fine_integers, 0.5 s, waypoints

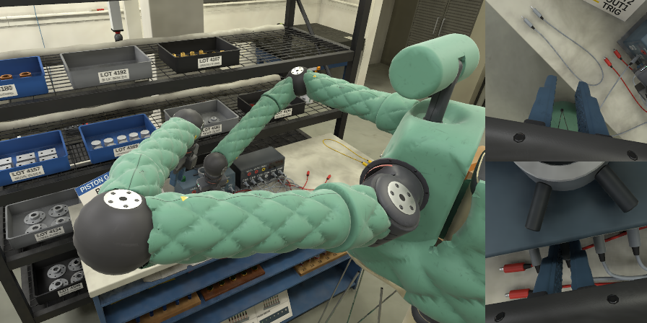R 741 65 47, 30 -13 -95, -38 -93 1, 11. L 654 305 310, 26 5 -97, 18 -98 0, 23. Camera -20 901 957, 49 -68 -55, -80 -60 3
74057,6528,4679,29780,-5789,4924,1054,65380,30513,31043,-30801,-2738,-4070,2348

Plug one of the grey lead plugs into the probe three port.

74074,6518,4479,29757,-5790,5143,2254,65679,30463,31043,-30784,-2733,-4067,2348
